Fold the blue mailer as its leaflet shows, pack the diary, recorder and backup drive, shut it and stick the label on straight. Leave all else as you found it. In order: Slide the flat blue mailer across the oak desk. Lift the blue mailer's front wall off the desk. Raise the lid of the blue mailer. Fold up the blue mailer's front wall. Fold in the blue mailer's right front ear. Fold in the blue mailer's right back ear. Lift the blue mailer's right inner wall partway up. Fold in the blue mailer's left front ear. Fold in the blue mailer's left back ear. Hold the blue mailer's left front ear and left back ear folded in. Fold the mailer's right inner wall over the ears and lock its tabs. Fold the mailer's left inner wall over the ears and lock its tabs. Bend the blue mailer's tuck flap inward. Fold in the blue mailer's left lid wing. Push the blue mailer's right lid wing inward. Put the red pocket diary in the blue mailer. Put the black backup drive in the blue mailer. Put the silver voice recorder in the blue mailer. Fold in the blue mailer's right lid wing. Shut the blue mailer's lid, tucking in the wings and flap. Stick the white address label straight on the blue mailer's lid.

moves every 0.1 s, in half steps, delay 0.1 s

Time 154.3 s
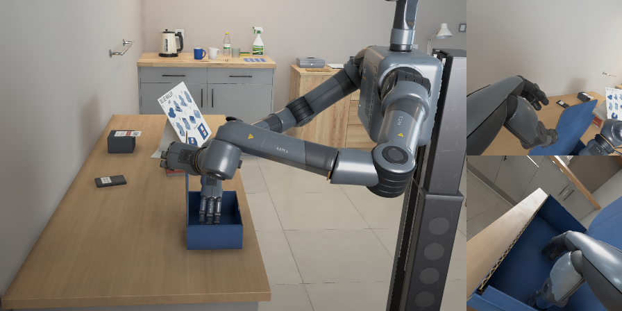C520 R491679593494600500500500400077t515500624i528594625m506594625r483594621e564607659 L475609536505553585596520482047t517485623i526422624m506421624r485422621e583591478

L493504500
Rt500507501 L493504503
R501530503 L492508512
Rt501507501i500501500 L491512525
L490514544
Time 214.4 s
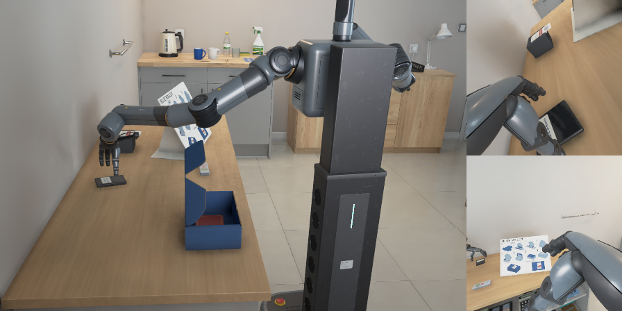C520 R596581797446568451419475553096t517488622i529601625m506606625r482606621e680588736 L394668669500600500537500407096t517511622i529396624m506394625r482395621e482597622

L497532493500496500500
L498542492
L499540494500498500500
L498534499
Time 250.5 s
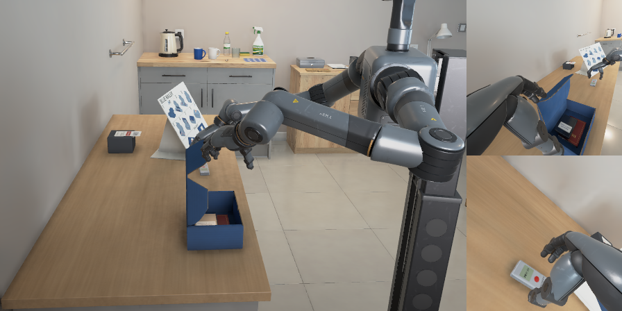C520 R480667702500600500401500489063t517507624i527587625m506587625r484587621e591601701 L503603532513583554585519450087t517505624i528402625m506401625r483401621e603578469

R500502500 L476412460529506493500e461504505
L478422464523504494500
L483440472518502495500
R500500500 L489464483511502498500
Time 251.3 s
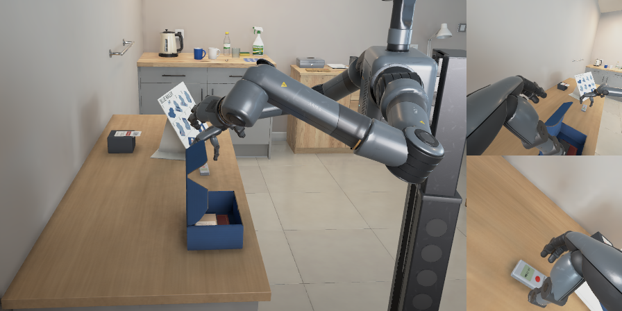C520 R480667702500600500401500489063t517507624i527587625m506587625r484587621e591602701 L497581523520568570584525452087t517505624i528402625m506401625r483401621e593579470

R497506508500498500500
R492514516
R490528520500496500500
R491542518500496500500
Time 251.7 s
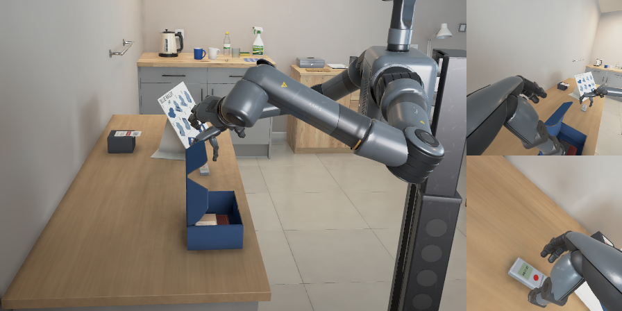C520 R479669704500600500401500487063t517507624i527587625m506587625r484587621e590602700 L497581523520568570584525452087t517505624i528402625m506401625r483401621e593579470

R493544510
R498538503
R500530500
R500520500
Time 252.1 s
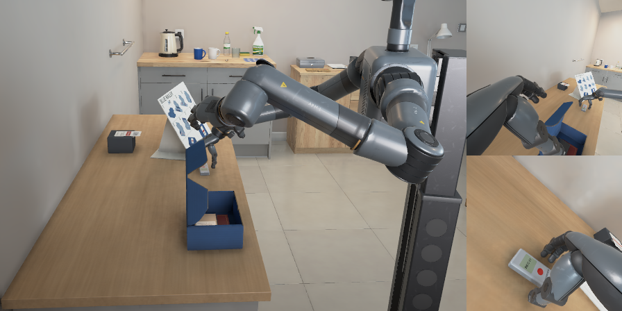C520 R478678706500600500401500486063t517507624i527587625m506587625r484587621e585603696 L497581523520568570584525452087t517505624i528402625m506401625r483401621e593579470

R500510500
hold
R502508501
hold
Rt500503500i500498500m500497500r500497500
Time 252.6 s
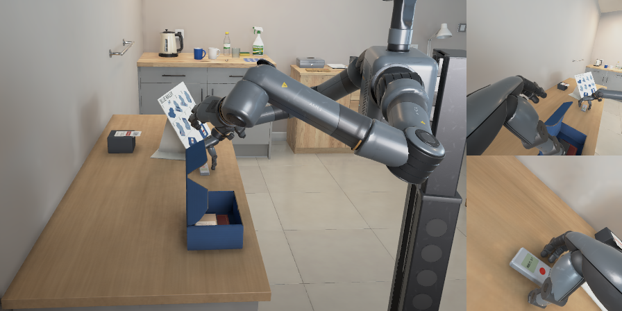C520 R477679706500600500401500486065t517506624i527587625m506587625r484587621e584603694 L497581523520568570584525452087t517505624i528402625m506401625r483401621e593579470

Rt500508500i499492500m500492500r501492500
Rt500512500i499489500m500488500r501488500
Ri499488500m500488500r501488500
Rt500512500i499488500m500488500r501488500
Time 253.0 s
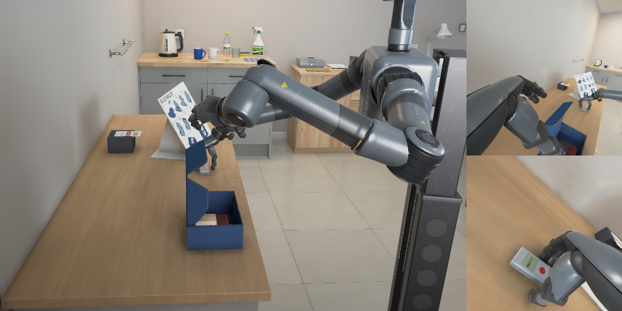C520 R478679706500600500401500486052t517509624i526578625m506577625r485577621e584603694 L498581523520568570584525452087t517505624i528402625m506401625r483401621e593579470

Rt500511500i499494500m500495500r500495500
Rt500511500i499494500m500495500r500495500
Rt500512500
Rt500502500i500498500m500499500r500498500
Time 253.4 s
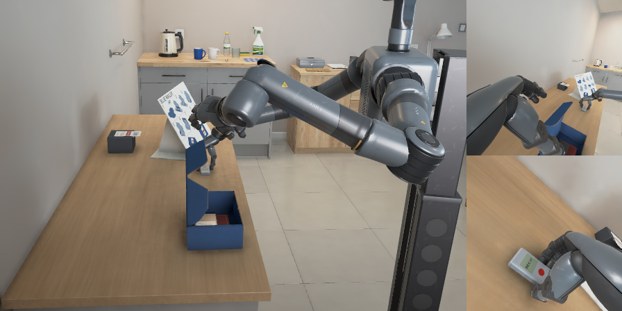C520 R478679706501600500401501486037t516515624i525569625m506569625r486568621e584603694 L498581523520568570584525452087t517505624i528402625m506401625r483401621e593579470

Rt501514498i499492498m500497499r500494500
Rt502525494i499486496m500493498
Rt503534491i499483495m500491497r500495499
Rt503532491i499485495m500493497r500495498
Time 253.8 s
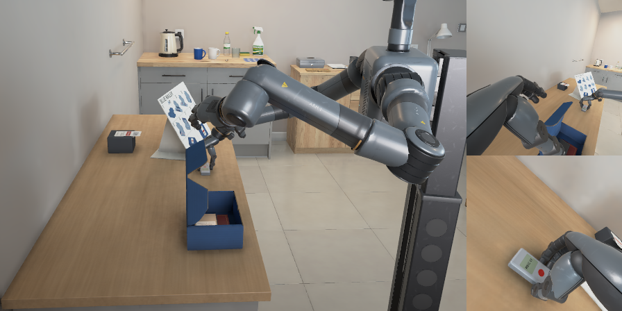C520 R478679706501600500401501486033t516517624i525566625m506566624r486565622e584603694 L498581523520568570584525452087t517505624i528402625m506401625r483401621e593579470

Rt503532491i499483494m500491497
Rt503530492i499484495m500492498r500496499
Rt502528493i499485496
Rt502526494i499487496m500494498r500497499
Rt502523495i499488497
Rt502520496i499490497m500495498
Rt501518497i499491498m500496499r500498499
Rt501518497
hold
Rt502519497
R503506499
R503498499
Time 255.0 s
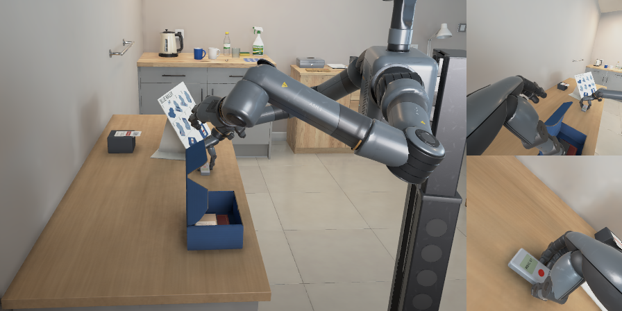C520 R478679706500600500401500486033t516516624i525566625m506566625r486565621e584603694 L497581523520568570584525452087t517505624i528402625m506401625r483401621e593579470

R500484500
R500454500
R500426500
R503412495t501517497r500499500
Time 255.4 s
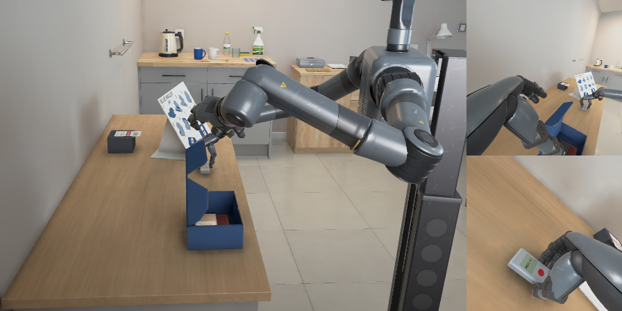C520 R478675706500600500401500486033t517517624i525566625m506566625r486565621e586602697 L497581523520568570584525452087t517505624i528402625m506401625r483401621e593579470

R505412484500498500500
R511434462
R517458437
R523478414498498499500e525506509 L500500500
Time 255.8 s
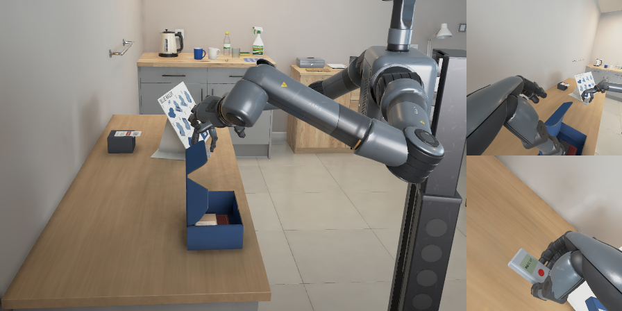C520 R479658702500600501401500485033t516517624i525566625m506566625r486566621e591599703 L497581523520568570584525452087t517505624i528402625m506401625r483401621e593579470

R526490402
R528498399500496500500
R526498398
R527496396498498499500
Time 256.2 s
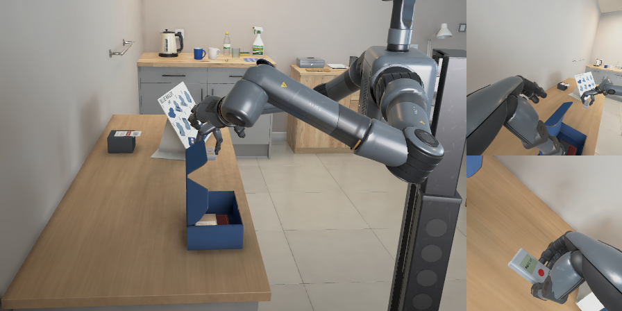C520 R484655682500600501401500484033t516517624i525566625m506566625r486566621e596602704 L497581523520568570584525452087t517505624i528402625m506401625r483401621e593579470

R526498398498498499500m500495498r500497499
R526496398
R527496396500496500500
R527498396
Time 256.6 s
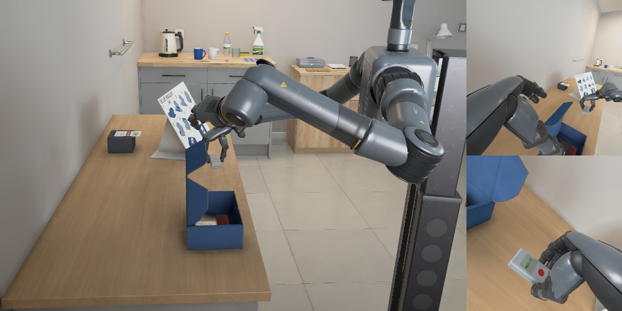C520 R490654660499600500401500483033t516517624i525566625m506566625r486566621e597608699 L497581523520568570584525452087t517505624i528402625m506401625r483401621e593579470

R527498396t501518497i499490497
R528496399498498499500
R526496398499496497500e480518465
R527496396t501519496e477516461
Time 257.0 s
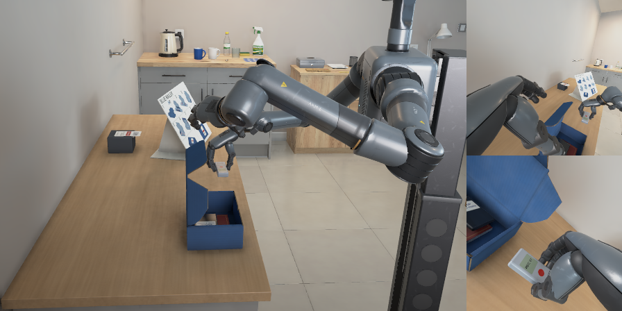C520 R496653637499600500402499481033t516517624i525566625m506566625r486565621e595614692 L497581523520568570584525452087t517505624i528402625m506401625r483401621e593579470

R526498398500498500500i499490497
R526496398t501520496m500494498
R528496399500496500500t502521496i499489497
R529496397t502522496i499488497
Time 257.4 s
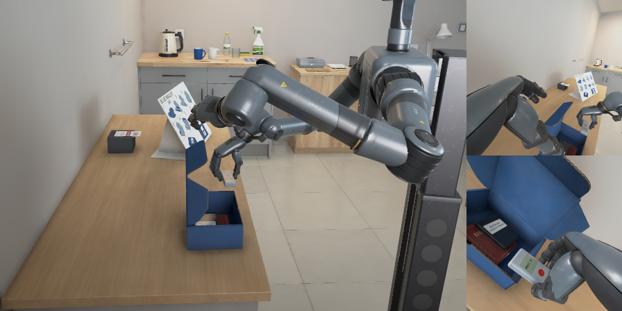C520 R501653615500600500402500480033t516517624i525566625m506566625r486565621e590618682 L497581523520568570584525452087t517505624i528402625m506401625r483401621e593579470

R527498400498498499500
R521498416
R517498434500498500500
R511498462e489498481
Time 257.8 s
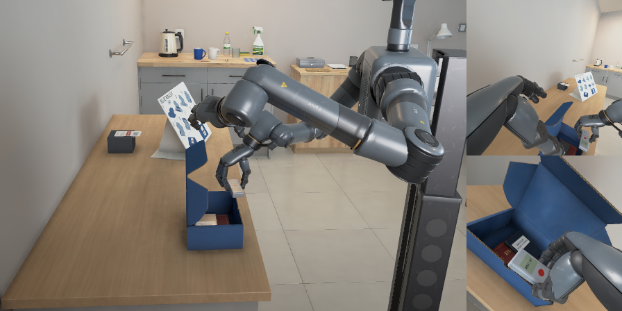C520 R507652594500600500402500478032t516517624i525566625m506566625r486565621e586621670 L497581523520568570584525452087t517505624i528402625m506401625r483401621e593579470

R505498484t502520496i499489497
hold
hold
hold
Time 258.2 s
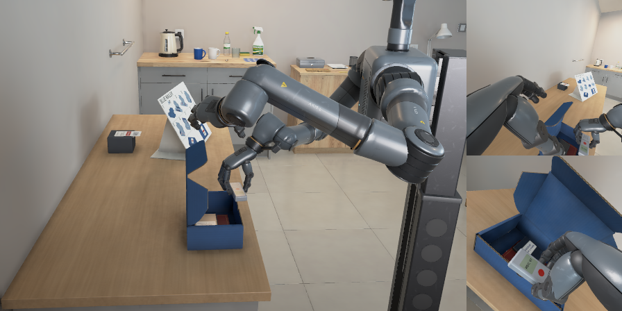C520 R508652589500600500403500477033t516517624i525566625m506566625r486565621e584620667 L497581523520568570584525452087t517505624i528402625m506401625r483401621e593579470

hold
R487502494500502500500
R471508486500508500500
R449516472500512500500e461482465
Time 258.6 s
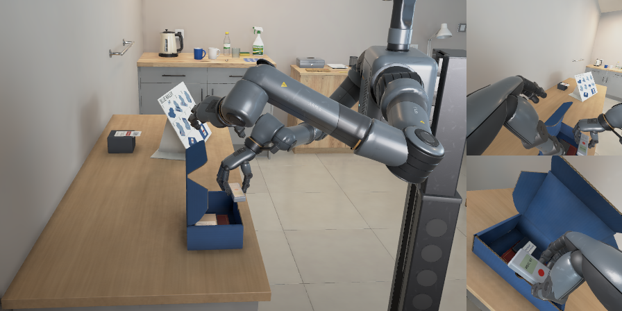C520 R506652588500600500402500479033t516517624i525566625m506566625r486565621e584620666 L497581523520568570584525452087t517505624i528402625m506401625r483401621e593579470

R433526463500516500500e445468457
R436542466500516500500e456474450
R452554471499512502500
R474558481
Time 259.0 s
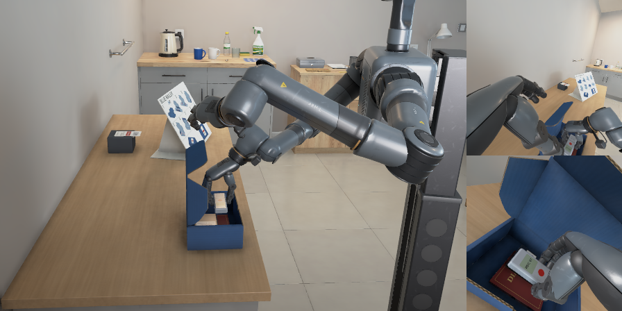C520 R494660581501600501401501489033t516517624i525566625m506566625r486565621e575615656 L497581523520568570584525452087t517505624i528402625m506401625r483401621e593579470

R491556492
R501544498
R502528501
R502514501
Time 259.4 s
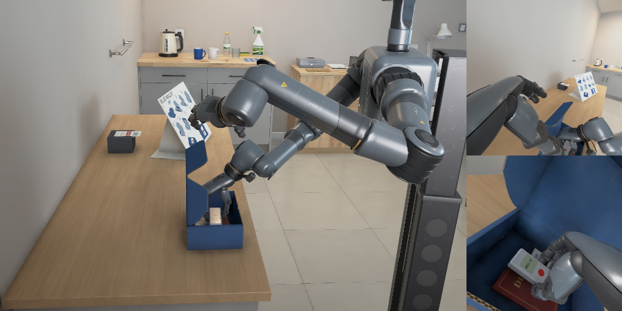C520 R492671579500600500400500491033t516517624i525566625m506566625r486565621e575616651 L497581523520568570584525452087t517505624i528402625m506401625r483401621e593579470

R502506501
hold
R500502500
hold
hold
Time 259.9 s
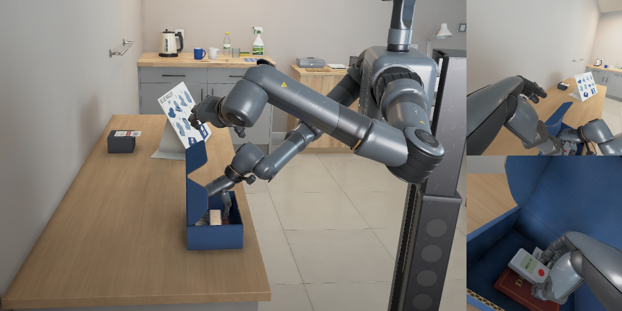C520 R492672579499600500400499491033t516517624i525566625m506566624r486565621e575616650 L497581523520568570584525452087t517505624i528402625m506401625r483401621e593579470

R500498500t501515498i500492498m500496499r500498500
R500496500t500505500i500497500m500498500r500499500
R500496500t500499500i500501500m500501500r500501500
R500496500t500499500i500501500m500501500
Rt500499500i500502500m500502500r500502500
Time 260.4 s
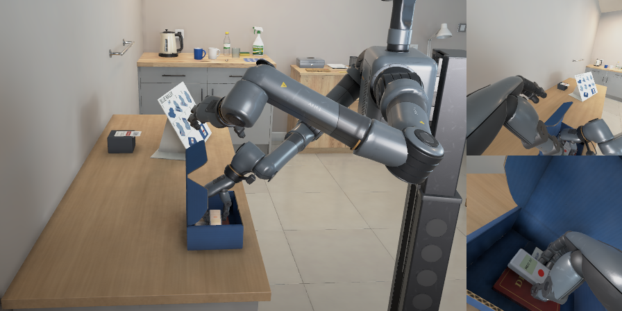C520 R492671579499600500400499491035t516515624i525567626m506566625r486566621e575616651 L497581523520568570584525452087t517505624i528402625m506401625r483401621e593579470

Rt500498500i500502500m500503500r500503500
Rt500496499i501507499m500507499r499507500
Rt501494499i501512499m500512499r499511500
Rt501497500r499510500
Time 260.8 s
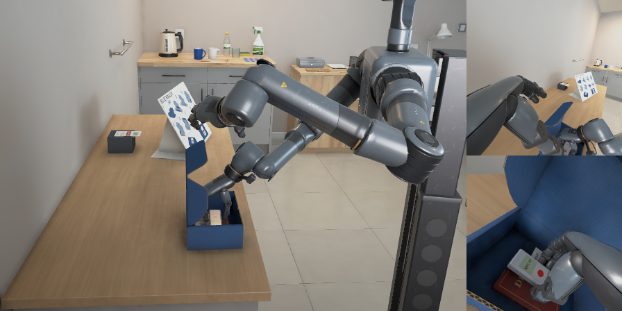C520 R492671579499600500400499491041t516513624i526570625m506571625r485570621e575616650 L497581523520568570584525452087t517505624i528402625m506401625r483401621e593579470

Rt501501500
R502498501t500504500i500501500
R502486501
R502470501
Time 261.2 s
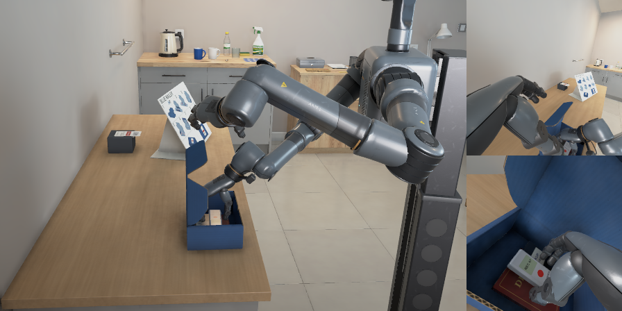C520 R492671579499600500400499491052t517511623i527580625m506580624r484580621e575616651 L497581523520568570584525452087t517505624i528402625m506401625r483401621e593579470

R508448505500496500500
R523432513500492500500e498494537
R544436524500490500500
R562448533501486498500
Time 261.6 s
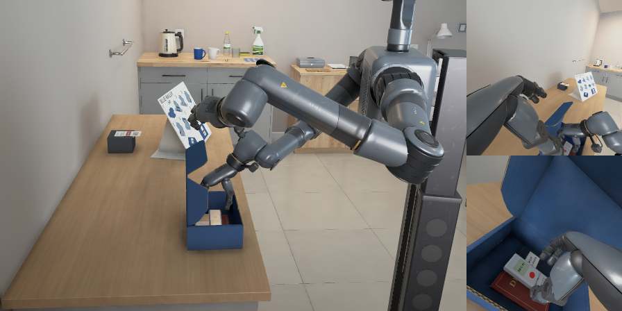C520 R494661580499600500401499488050t517513623i527580625m506580624r484580621e575616655 L497581523520568570584525452087t517505624i528402625m506401625r483401621e593579470

R568466535501486498500
R560480532501488498500
R541492522
R520498510501496498500
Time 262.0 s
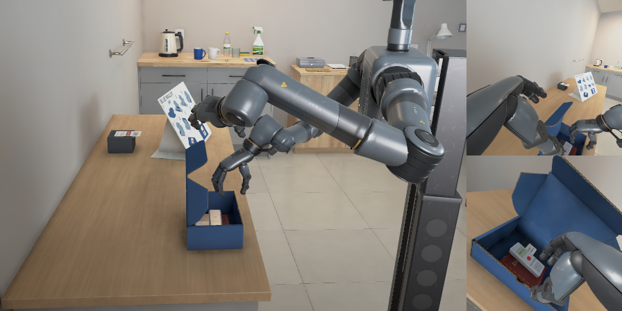C520 R507652587499600500402499478050t517513623i527580625m506580624r484580621e581618667 L497581523520568570584525452087t517505624i528402625m506401625r483401621e593579470

hold
hold
hold
hold
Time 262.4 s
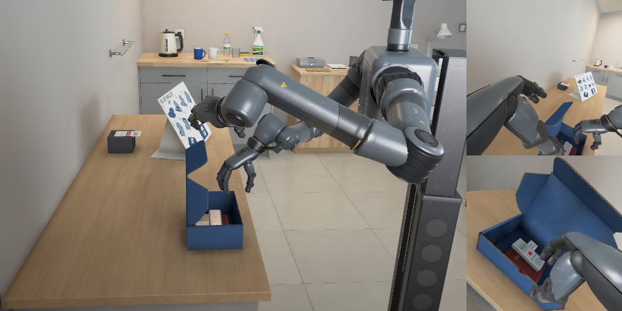C520 R510652589500600500403500477050t517513623i527580625m506580624r484580621e583618669 L497581523520568570584525452087t517505624i528402625m506401625r483401621e593579470

B501500502
B506500511
R500500500 B514500529
R499502497 L497502498 B522501546
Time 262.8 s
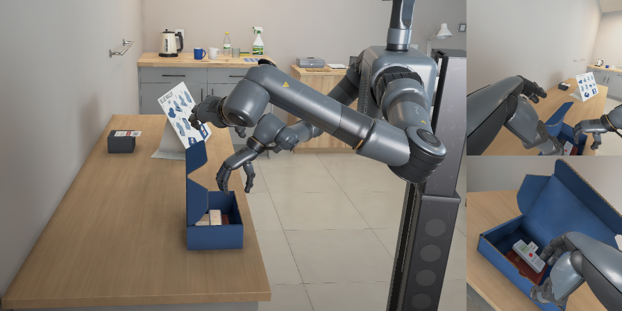C520 R508652586500600500403500475050t517513623i527580625m506580624r484580621e581618669 L498581520518568571585525454087t517505624i528402625m506401625r483401621e593579470

B525501553
R496502495500500500500 B523501547
B516501531
R505496503
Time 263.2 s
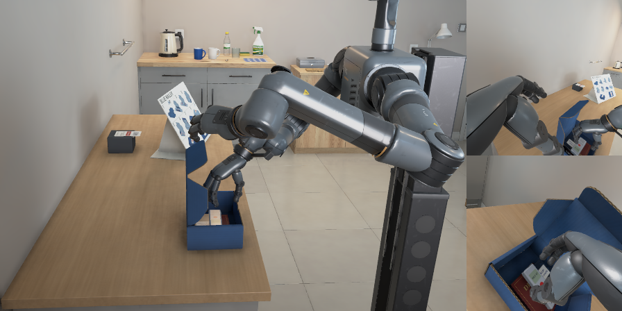C520 R500653568500600500408500461050t517513623i527580625m506580624r484580621e560619661 L498582501508568573591525467087t517505624i528402625m506401625r483401621e601579466

R507496507 L507494507
hold
hold
hold
